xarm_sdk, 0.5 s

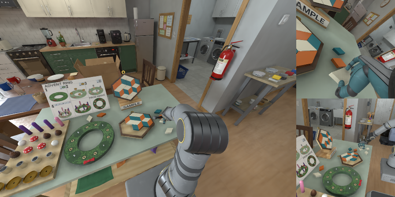R 415 -166 857, 2 0 -100, 83 -55 1, 21, tips 13 16 91, 14 61 92, 6 37 55. Base. Camera 19 126 1450, 72 -29 -63, -38 -93 0
arm.set_servo_cartesian([415.2, -166.3, 857.4, 179.4, -0.7, 56.5])
arm.set_gripper_position(223)
arm.move_thumb(13.4, 15.6, 90.9)
arm.move_index(14.1, 61.4, 91.8)
arm.move_middle(5.7, 37.4, 54.5)
base.move(0.0, 0.0, 0.0)

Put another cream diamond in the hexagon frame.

arm.set_servo_cartesian([417.4, -38.5, 856.2, 179.8, -1.9, 58.4])
arm.set_gripper_position(63)
arm.move_thumb(13.3, 18.7, 89.6)
arm.move_index(14.7, 56.2, 90.3)
arm.move_middle(5.7, 37.6, 54.1)
base.move(-0.1, 0.1, 0.0)
